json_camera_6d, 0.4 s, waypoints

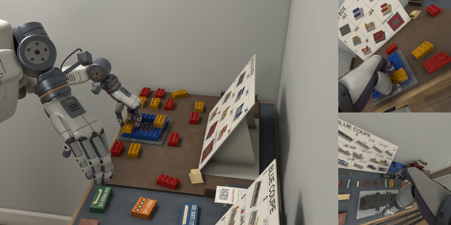R -159 97 943, -3 89 45, 77 31 -55, 96, tips 15 -12 123, 21 106 124, 4 106 125, -13 107 122, -28 104 102. L -140 44 1735, -1 89 46, -98 -10 16, 20, tips 15 -23 124, 15 -69 125, 6 -45 62, -10 -43 56, -22 -42 51. Base. Camera 1742, 2 -89 -45
{"right": {"position": [-0.159, 0.097, 0.943], "rotation": [0.633, -0.338, 0.697, 0.774, 0.306, -0.555], "gripper": 0.096, "thumb": [0.015, -0.012, 0.123], "index": [0.021, 0.106, 0.124], "middle": [0.004, 0.106, 0.125], "ring": [-0.013, 0.107, 0.122], "little": [-0.028, 0.104, 0.102]}, "left": {"position": [-0.140, 0.044, 1.735], "rotation": [-0.184, 0.454, -0.872, -0.983, -0.098, 0.157], "gripper": 0.020, "thumb": [0.015, -0.023, 0.124], "index": [0.015, -0.069, 0.125], "middle": [0.006, -0.045, 0.062], "ring": [-0.010, -0.043, 0.056], "little": [-0.022, -0.042, 0.051]}, "base": [0.000, 0.000, 0.000]}

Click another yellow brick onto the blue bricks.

{"right": {"position": [-0.159, 0.097, 0.943], "rotation": [0.633, -0.338, 0.696, 0.774, 0.305, -0.555], "gripper": 0.096, "thumb": [0.015, -0.012, 0.123], "index": [0.021, 0.106, 0.124], "middle": [0.004, 0.106, 0.125], "ring": [-0.013, 0.107, 0.122], "little": [-0.028, 0.104, 0.102]}, "left": {"position": [-0.135, -0.005, 1.750], "rotation": [-0.185, 0.454, -0.871, -0.983, -0.098, 0.158], "gripper": 0.028, "thumb": [0.015, -0.017, 0.124], "index": [0.015, -0.076, 0.125], "middle": [0.006, -0.044, 0.072], "ring": [-0.010, -0.041, 0.062], "little": [-0.021, -0.039, 0.057]}, "base": [0.000, 0.000, 0.000]}
